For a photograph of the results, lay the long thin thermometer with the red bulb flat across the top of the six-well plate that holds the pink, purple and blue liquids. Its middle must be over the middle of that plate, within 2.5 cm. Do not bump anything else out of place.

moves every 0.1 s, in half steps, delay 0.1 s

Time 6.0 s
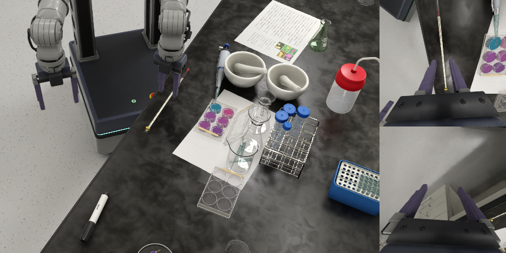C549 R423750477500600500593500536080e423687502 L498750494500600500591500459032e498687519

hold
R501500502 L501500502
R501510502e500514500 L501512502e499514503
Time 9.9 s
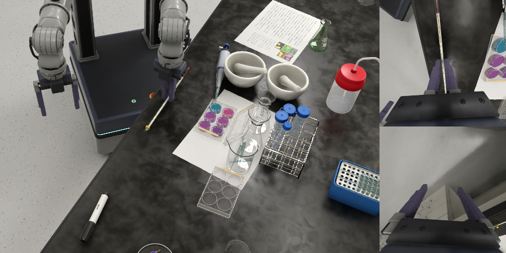C549 R423755477500600500593500536080e423692502 L498755494500600500591500459010e498692519

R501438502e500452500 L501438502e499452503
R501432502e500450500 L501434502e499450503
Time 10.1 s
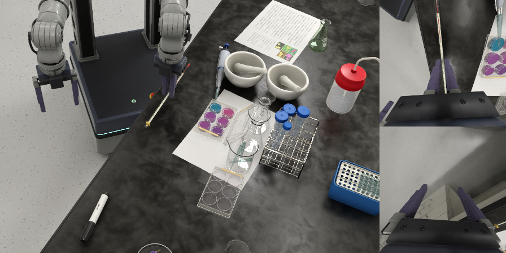C549 R423750477500600500593500536080e423687502 L498749494500600500591500459010e498687519

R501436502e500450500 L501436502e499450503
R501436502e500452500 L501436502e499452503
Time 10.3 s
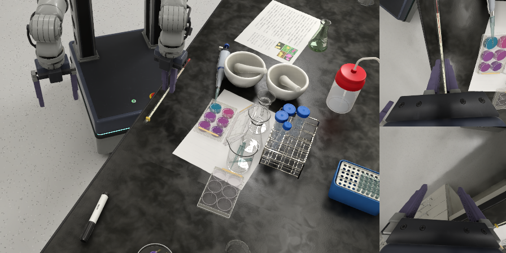C549 R423745477500600500593500536080e423682502 L498744494500600500591500459011e498682519

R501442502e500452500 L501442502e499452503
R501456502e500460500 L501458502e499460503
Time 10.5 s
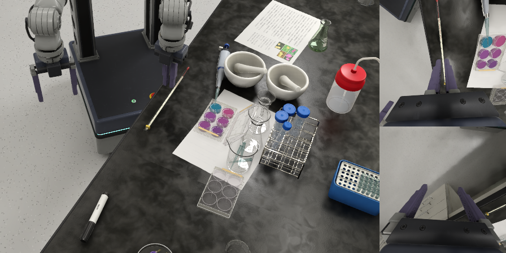C549 R423740477500600500593500536080e423677502 L498740494500600500591500459005e498677519

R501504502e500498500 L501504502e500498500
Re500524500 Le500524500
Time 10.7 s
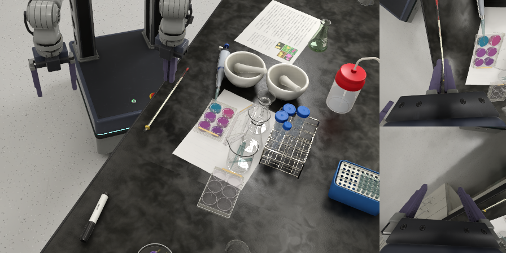C549 R423737477500600500593500536080e423675502 L498737494500600500591500459005e498675519

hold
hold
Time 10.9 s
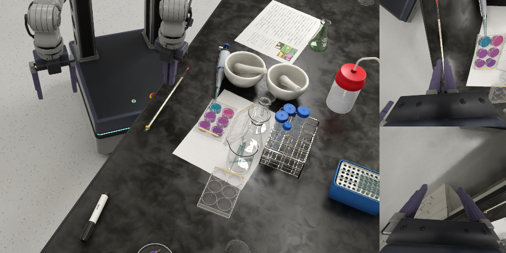C549 R423741477500600500593500536080e423678502 L498741494500600500591500459005e498678519

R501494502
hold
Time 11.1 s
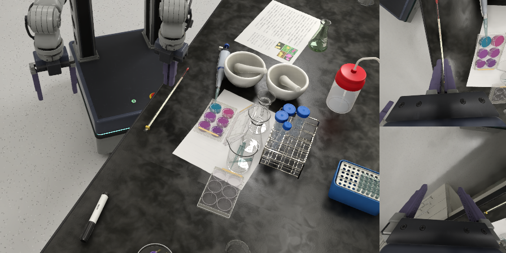C549 R423740477500600500593500536080e423678502 L498740494500600500591500459005e498678519

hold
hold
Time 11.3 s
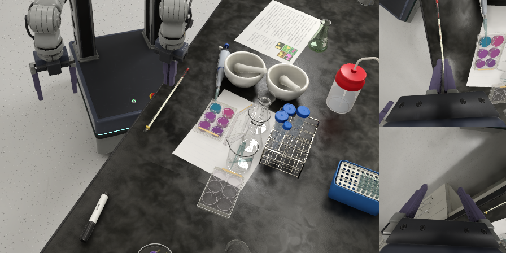C549 R423740477500600500593500536080e423678502 L498740494500600500591500459005e498678519

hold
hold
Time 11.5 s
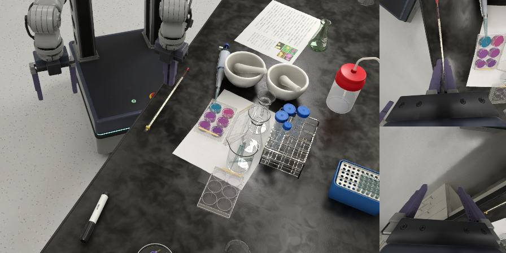C549 R423740477500600500593500536080e423678502 L498740494500600500591500459005e498678519

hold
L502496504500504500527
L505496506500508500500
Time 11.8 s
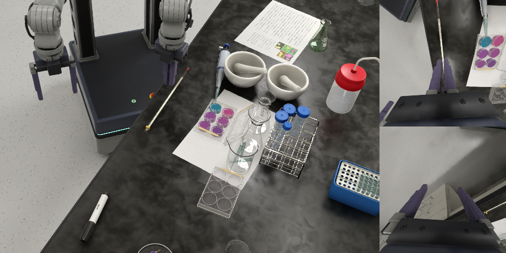C549 R423740477500600500593500536080e423678502 L498740494500600500591500459005e498678519

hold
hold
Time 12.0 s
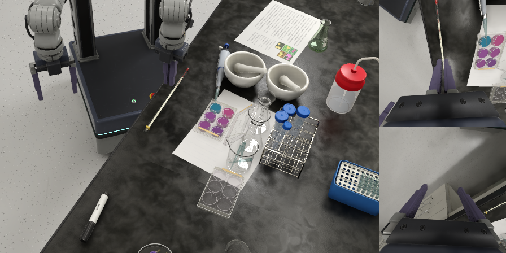C549 R423740477500600500593500536080e423678502 L499740495500600500590500456005e499678520

hold
hold
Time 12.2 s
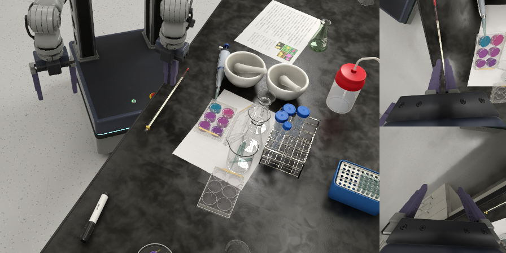C549 R423740477500600500593500536080e423678502 L499740495500600500590500456016e499678520

hold
hold
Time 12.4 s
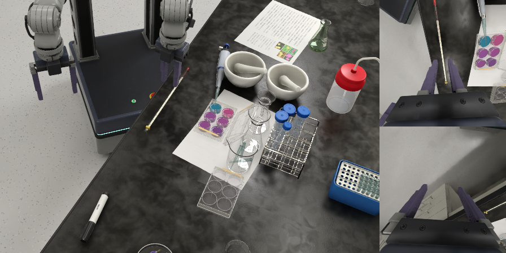C549 R423740477500600500593500536080e423678502 L499740495500600500590500456032e499678520

hold
R501500502 L501502502
R501514502e500516500 L501514502e500516500
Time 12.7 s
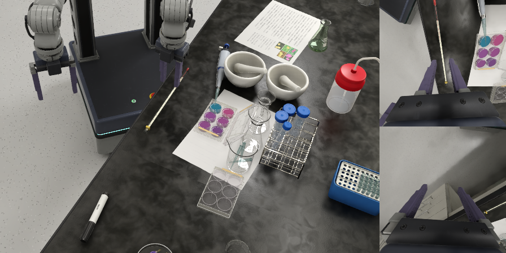C549 R423740477500600500593500536080e423678502 L499740495500600500590500456032e499678520

R501532502e500534500 L501532502e500534500
R501548502e500546500 L501550502e500546500
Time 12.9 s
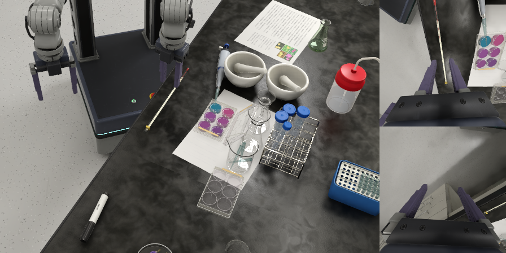C549 R424742477500600500593500536080e423680502 L499742495500600500590500456032e499680520

R500558500e500550500 L501558502e500550500
R500558500e500550500 L501558502e500550500
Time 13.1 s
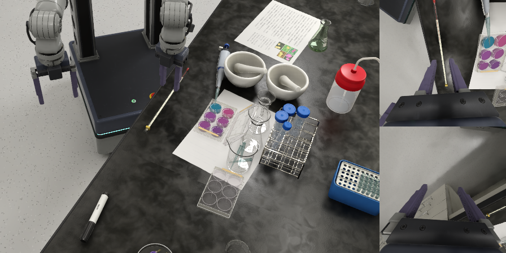C549 R424747477500600500593500536080e423686502 L499747495500600500590500456032e499686520

R501554502e500550500 L500554500e500550500
R501542502e500544500 L500542500e500544500
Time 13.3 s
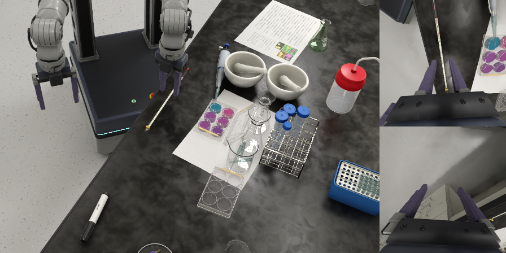C549 R423752477500600500593500536080e423691502 L499752495500600500590500456032e499691520

R501524502e500526500 L501524502e500526500
hold
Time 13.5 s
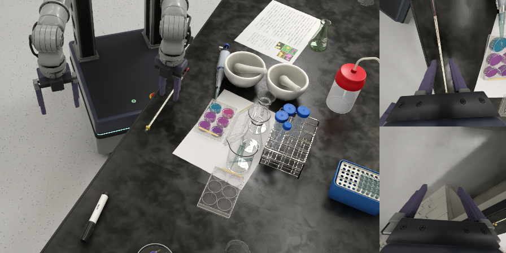C549 R423757477500600500593500536080e423694502 L499757495500600500590500456032e499694520

hold
hold
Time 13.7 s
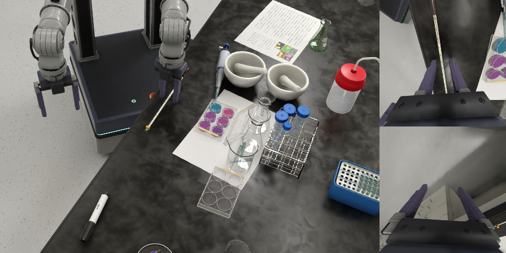C549 R423757477500600500593500536080e423694502 L499757495500600500590500456032e499694520

hold
L496498500500500500476
L494498501
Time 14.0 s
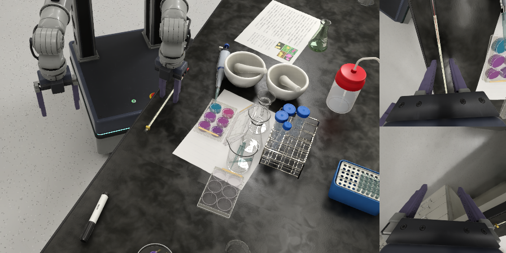C549 R423757477500600500593500536080e423694502 L499757495500600500590500456032e499694520

hold
hold
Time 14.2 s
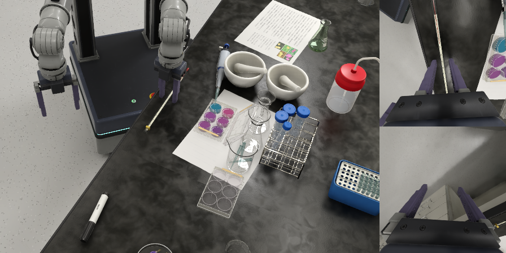C549 R423757477500600500593500536080e423694502 L498757495500600500590500456022e498694519

hold
hold
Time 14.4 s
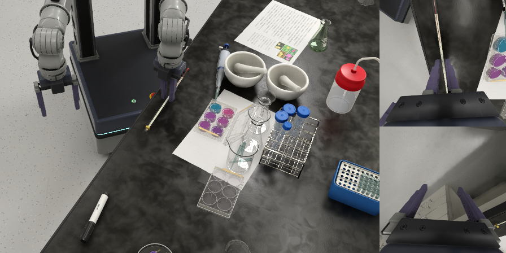C549 R423757477500600500593500536080e423694502 L498757495500600500590500456010e498694520

hold
R501492502 L501494502500500500497
R501480502e500484500 L501482502e500484500
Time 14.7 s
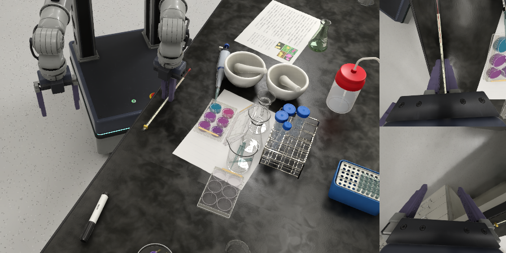C549 R423757477500600500593500536080e423694502 L498757495500600500590500456010e498694520

R501464502e500466500 L501464502e500466500
R501446502e500456500 L500446500e500456500
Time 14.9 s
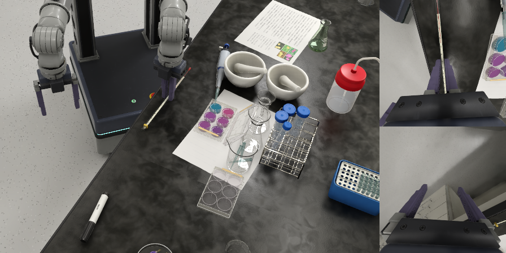C549 R423754477500600500593500536080e423691502 L498754495500600501590500456010e498691520

R501436502e500450500 L500436500e500450500
R501432502e500450500 L501434502e500450500
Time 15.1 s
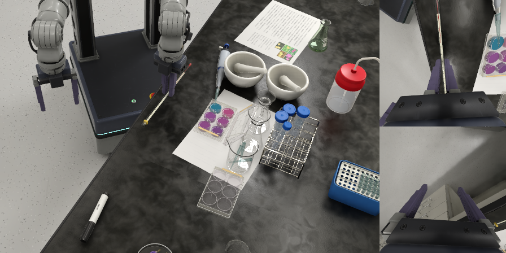C549 R424749477500600500593500536080e423686502 L498749494500600501590500456010e498686519

R501436502e500450500 L501436502e501450502
R501436502e500452500 L501438502e501452502
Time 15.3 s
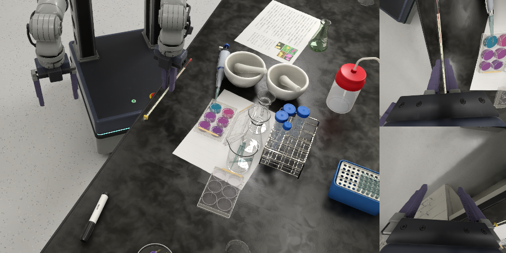C549 R424744477500600500593500536080e423681502 L498744495500600501590500456010e498681519

R500444500e500450500 L501444502e501450502
R500460500e500464500 L501460502e501464502
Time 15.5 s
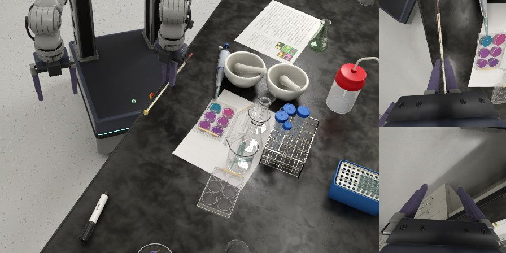C549 R424739477500600500593500536080e423676502 L498739495500600501590500456010e498676519

hold
hold
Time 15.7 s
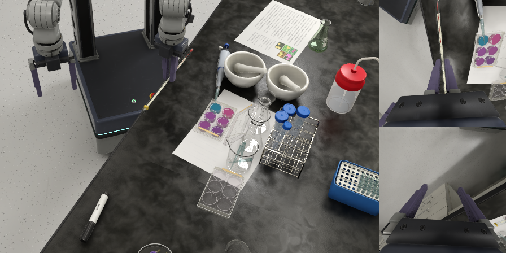C549 R423736477500600500593500536080e423674502 L498736495500600501590500456010e498674519

hold
L524498489500510500500
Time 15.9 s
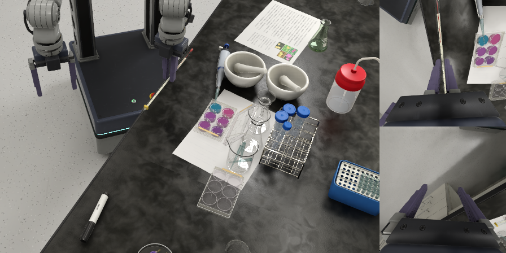C549 R423737477500600500593500536080e423674502 L498737495500600501590500456010e498674519

L550498474500518500500
L578498459500526500500
